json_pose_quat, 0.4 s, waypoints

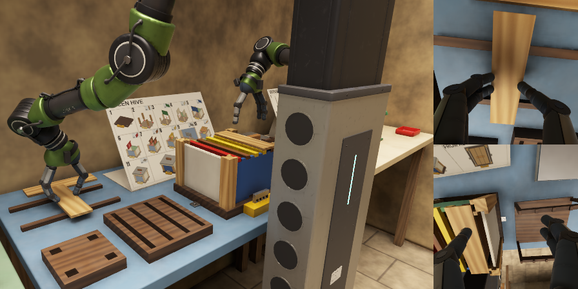R 294 -186 214, -1 1 -100, 2 -100 -1, 118, tips 0 -68 146, 12 67 147, -12 67 147. L 437 395 40, 0 2 -100, 4 -100 -2, 38, tips 0 28 145, 12 -27 147, -12 -27 146. Base. Camera -465 643 455, 71 -64 -29, -66 -75 3
{"right": {"position": [0.294, -0.186, 0.214], "rotation": [0.007, -1.000, -0.012, 0.005], "gripper": 0.118, "thumb": [0.000, -0.068, 0.146], "index": [0.012, 0.067, 0.147], "middle": [-0.012, 0.067, 0.147]}, "left": {"position": [0.437, 0.395, 0.040], "rotation": [0.011, -1.000, -0.019, -0.001], "gripper": 0.038, "thumb": [0.000, 0.028, 0.145], "index": [0.012, -0.027, 0.147], "middle": [-0.012, -0.027, 0.146]}, "base": [0.000, 0.000, 0.000]}

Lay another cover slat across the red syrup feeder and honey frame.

{"right": {"position": [0.293, -0.186, 0.214], "gripper": 0.117}, "left": {"position": [0.438, 0.394, 0.069], "rotation": [0.012, -1.000, -0.018, -0.002], "gripper": 0.023, "thumb": [0.000, 0.018, 0.143], "index": [0.012, -0.018, 0.144], "middle": [-0.012, -0.019, 0.144]}}
